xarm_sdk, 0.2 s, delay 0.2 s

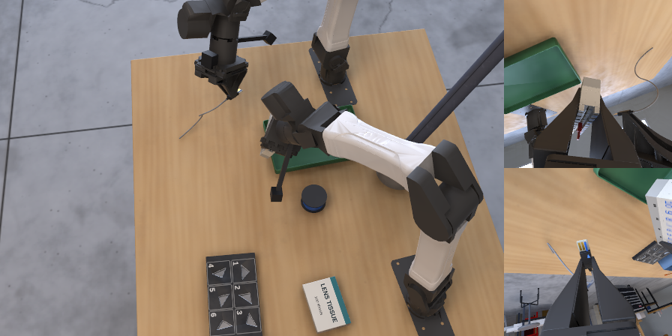R 333 -217 133, 24 40 -88, -59 78 19, 11. L 287 -71 110, 12 -59 -80, 82 -40 42, 19. Camera 455 545 1169, -10 -48 -87, -97 24 -2
right.set_servo_cartesian([333.3, -217.3, 133.3, 167.6, 25.5, -148.2])
right.set_gripper_position(124)
left.set_servo_cartesian([287.5, -71.3, 110.1, 152.3, 25.8, 51.0])
left.set_gripper_position(221)

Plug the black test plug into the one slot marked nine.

right.set_servo_cartesian([293.5, -185.1, 153.8, 165.6, 32.1, -135.6])
right.set_gripper_position(11)
left.set_servo_cartesian([262.8, -32.6, 114.1, 143.6, 20.5, 34.4])
left.set_gripper_position(107)
